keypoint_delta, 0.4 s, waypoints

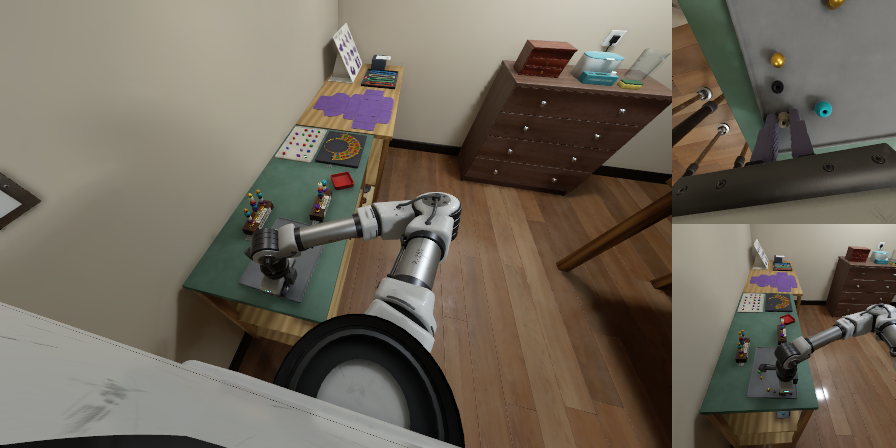R -150 639 263, 0 100 0, 26 0 97, 15. Base. Camera 662, 0 79 62, 100 0 0

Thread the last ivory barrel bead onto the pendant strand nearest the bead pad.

R506457518499501505497500496 B500500500
